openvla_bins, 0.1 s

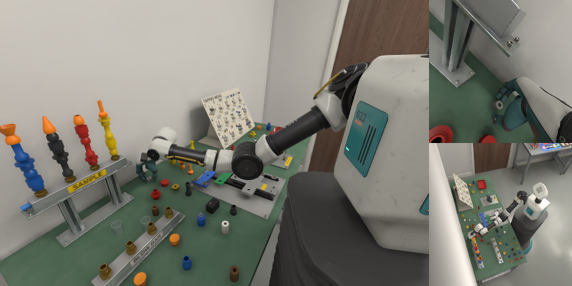R -278 150 818, 2 89 45, -93 -15 35, 32, tips 14 23 124, 24 70 125, 7 70 125, -10 40 66, -22 39 59. Base. Camera 510, -1 -90 -44

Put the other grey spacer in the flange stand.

128 128 128 128 128 128 80 128 130 128 128 126 128 128 126 128 128 128 128 128 128 128 128 128 128
